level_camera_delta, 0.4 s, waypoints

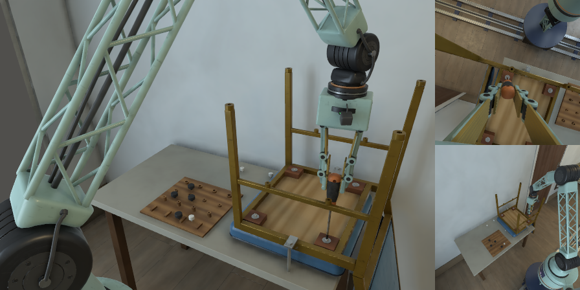R 282 518 798, -4 100 -4, -92 -2 40, 32. Base. Camera 803, -2 44 90, 100 6 0

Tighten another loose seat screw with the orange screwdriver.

R498495500502459503468 B500500500
